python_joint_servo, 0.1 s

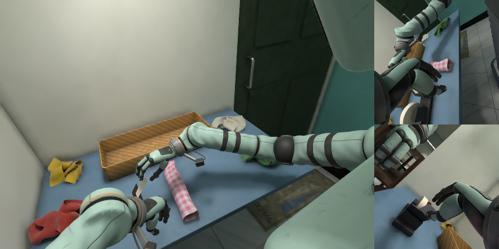R joints 62 12 -41 76 108 -49 -39, 501 183 909, 2 64 -77, 3 77 64, 26, tips 13 20 104, 18 58 106, 3 59 106. L joints 21 80 -14 144 95 -69 27, 347 207 897, -1 0 -100, -57 82 0, 20, tips 13 -23 104, 18 -56 105, 3 -55 105. Torso joints 198. Base. Camera 64 246 1370, 74 -37 -56, -49 -87 -8
right.servo_j([1.074, 0.201, -0.724, 1.329, 1.878, -0.855, -0.674])
right.gripper.move(0.026)
right.move_thumb(0.013, 0.020, 0.104)
right.move_index(0.018, 0.058, 0.106)
right.move_middle(0.003, 0.059, 0.106)
left.servo_j([0.358, 1.395, -0.243, 2.515, 1.655, -1.208, 0.469])
left.gripper.move(0.020)
left.move_thumb(0.013, -0.023, 0.104)
left.move_index(0.018, -0.056, 0.105)
left.move_middle(0.003, -0.055, 0.105)
torso.move(0.198)
base.move(0.000, 0.000, 0.000)

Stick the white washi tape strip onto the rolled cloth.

right.servo_j([1.072, 0.183, -0.725, 1.305, 1.875, -0.850, -0.694])
right.gripper.move(0.025)
right.move_thumb(0.013, 0.020, 0.105)
right.move_index(0.018, 0.059, 0.106)
